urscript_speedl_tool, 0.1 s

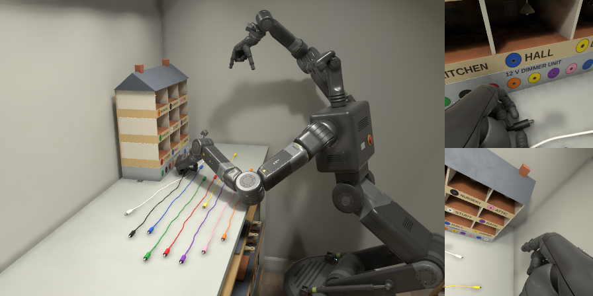R 86 155 1725, 0 100 0, -82 0 57, 72, tips 15 -12 123, 15 106 124, 6 44 74, -10 40 66, -21 39 60. L -160 605 1599, 11 85 52, 98 0 -21, 10, tips 18 -29 106, 18 -65 108, 6 -43 74, -10 -40 66, -21 -39 60. Base. Camera 602, 0 30 95, 100 1 0

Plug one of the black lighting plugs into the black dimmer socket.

speedl(in_tool([0.000, 0.000, 0.000, 0.00, 0.00, 0.00]), a=5) # right
rq_move(64) # right
set_thumb([0.000, 0.000, 0.000]) # right
set_index([0.000, 0.000, 0.000]) # right
set_middle([0.000, 0.000, 0.000]) # right
set_ring([0.000, 0.000, 0.000]) # right
set_little([0.000, 0.000, 0.000]) # right
speedl(in_tool([0.000, 0.000, 0.000, 0.00, 0.00, 0.00]), a=5) # left
rq_move(226) # left
set_thumb([0.000, 0.000, 0.000]) # left
set_index([0.000, 0.000, 0.000]) # left
set_middle([0.000, 0.000, 0.000]) # left
set_ring([0.000, 0.000, 0.000]) # left
set_little([0.000, 0.000, 0.000]) # left
set_base([0.000, 0.000, 0.00])
